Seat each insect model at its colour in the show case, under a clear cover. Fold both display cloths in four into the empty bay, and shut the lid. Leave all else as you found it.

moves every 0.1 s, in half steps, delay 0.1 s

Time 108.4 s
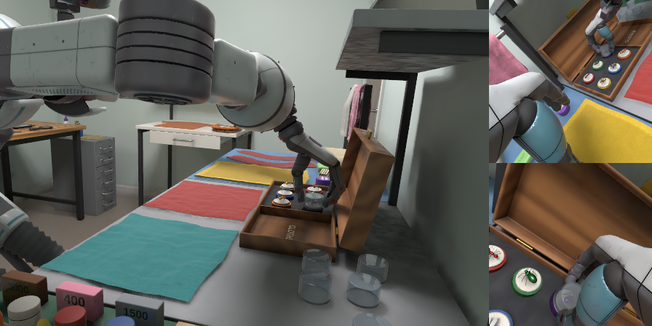C513 R551564459501600500598499479042t521525653i530587654m506587654e478491359 L522532556500600501425500566119t522514652i530370654m506370654e413507633

R500510500
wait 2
R500504500
R500500500
R500496500
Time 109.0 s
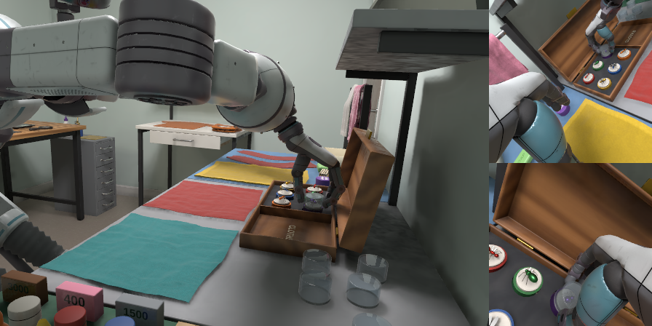C513 R551565459501600500598500479041t521525653i530587655m505588655e478491359 L522532556500600501425500566119t522514652i530370654m506370654e413507633

R501494498
R500494500
R500496500
R500498500
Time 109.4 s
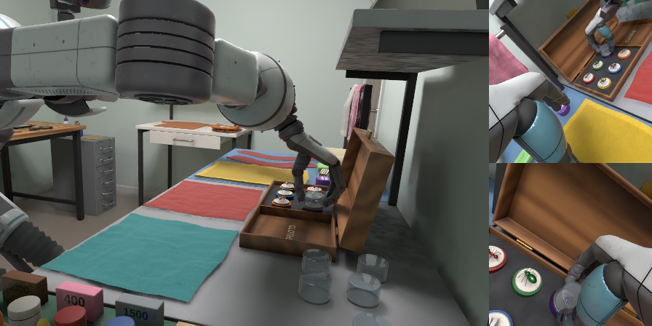C513 R551564459500600500598500479041t521526653i530587655m505588655e478491359 L522532556500600501425500566119t522514652i530370654m506370654e413507633

Re501490503
hold
hold
hold
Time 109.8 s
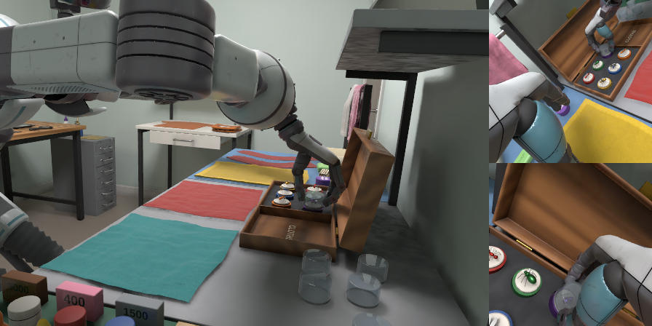C513 R551564459500600500598500479041t521526653i530587655m505588655e478489359 L522532556500600501425500566119t522514652i530370654m506370654e413507633

R500506500
R500510500
R500510500
hold
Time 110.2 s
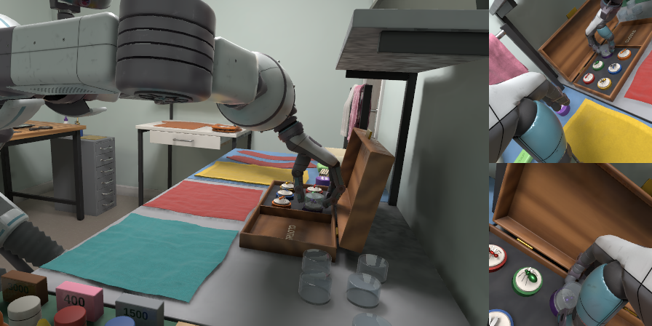C513 R551565459500600500598500479041t521526653i530587655m505588655e478490359 L522532556500600501425500566119t522514652i530370654m506370654e413507633

hold
Rt500504499i500497499m500498499
Rt500499500i500499500m500499500
Ri500501500m500501500
hold
Rt500499500i500502500m500502500
Rm500502500
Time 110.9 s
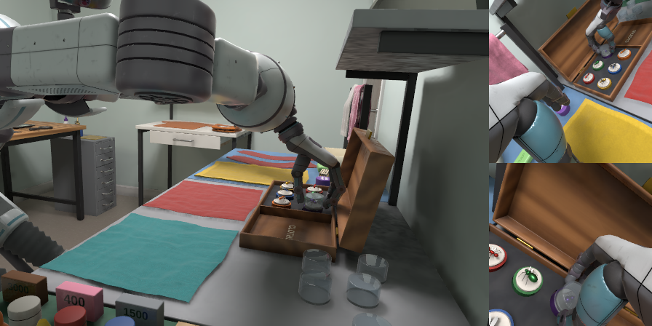C513 R551565459500600500598500479045t520524653i530589655m505589655e478490359 L522532556500600501425500566119t522514652i530370654m506370654e413507633

Rt500495500i500505500m500505500
Ri500507500m501505500
Rt501498500i500505500
hold
Rt501501500
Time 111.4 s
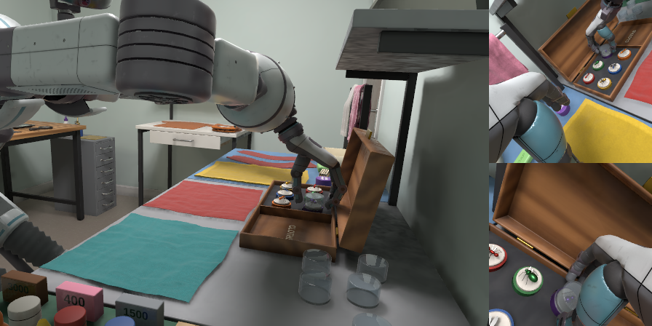C513 R551565459500600500598500479055t521520653i530595655m505595655e478490359 L522532556500600501425500566119t522514652i530370654m506370654e413507633

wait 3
R500492500
R500482500
R502470501
R502466501
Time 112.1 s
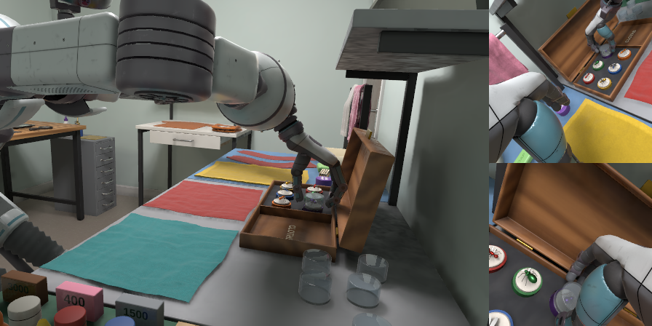C513 R551564459500600500598500479054t521520653i530596655m505595655e478490359 L522532556500600501425500566119t522514652i530370654m506370654e413507633

R501470498
R501478498
R501488498
hold
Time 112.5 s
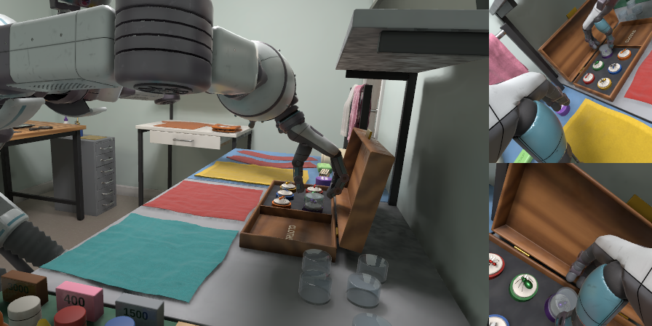C513 R551558459500600500598500479054t521520653i530596655m505595655e478488359 L522532556500600501425500566119t522514652i530370654m506370654e413507633

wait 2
Rt500504500i499495500m500496500
Rt500505500i499493500m500495500
Rt500505500i500493500m500495500
Rt500505500i500493500m500495500
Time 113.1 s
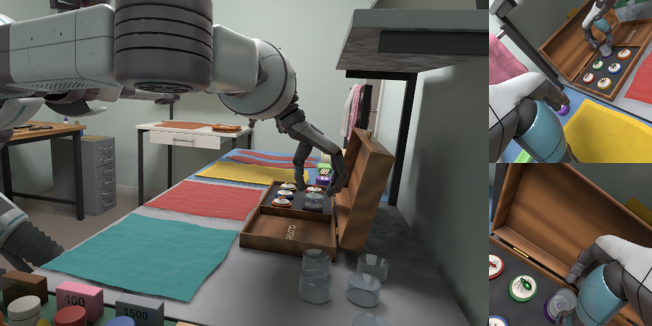C513 R551557459500600500598500479047t521523653i530591655m506592655e478487359 L522532556500600501425500566119t522514652i530370654m506370654e413507633

Rt500504500i500493500m500495500
Rt500504500i500493500m500495500
Rt500505500i500492500m500495500
Rt500505500i500493500m500495500
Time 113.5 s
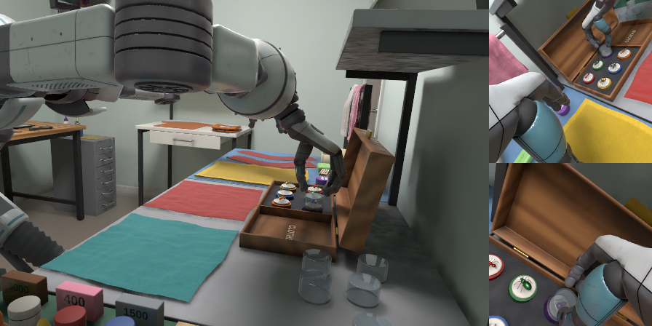C513 R551557459500600500598500479035t522528654i530582655m506585655e478487359 L522532556500600501425500566119t522514652i530370654m506370654e413507633

Rt500505500i500492500m500495500
Rt500505500i500492500m500494500
Rt500505500i500492499m500494500
Rt500506500i500492499m500494500
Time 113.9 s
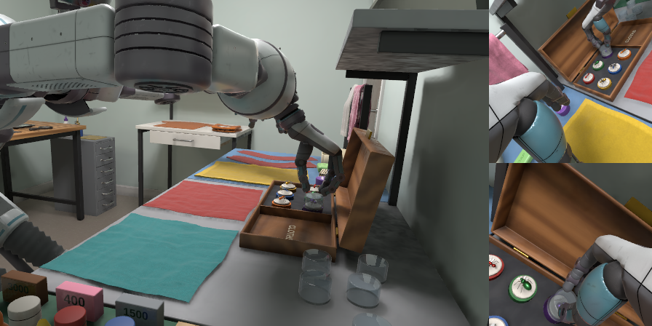C513 R551557459500600500598500479021t522534654i530573656m506579655e478487359 L522532556500600501425500566119t522514652i530370654m506370654e413507633

Rt499506500m500494500
Rt499506500m500494500
Rt500506500m500494500
Rt500506500i500499500m500494500
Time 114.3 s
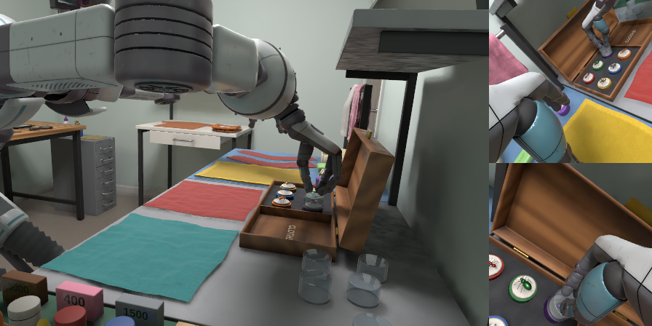C513 R551557459500600500598500479006t521542654i530565655m506571655e478487359 L522532556500600501425500566119t522514652i530370654m506370654e413507633

Rt500506499
Rt500506499m500497499
Rt501508497i500495498m500497498
Rt502518493i499487495m501494497
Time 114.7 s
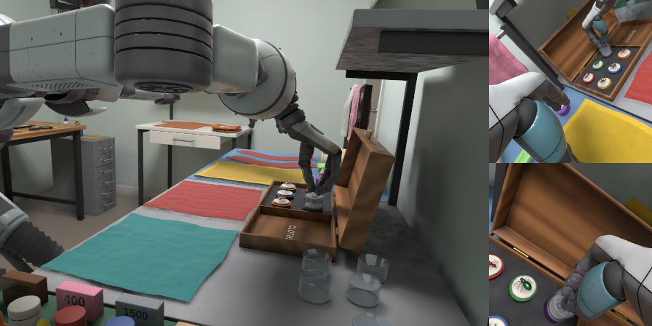C513 R551557459500600500598500479000t521548653i530565655m506565655e478487359 L522532556500600501425500566119t522514652i530370654m506370654e413507633

Rt502521492i499485494m501493497
Rt502513496i499490496m500497499
R499506502t501504498i500496498m500501500
R497512501t501499500i501499500m500502501e502502504
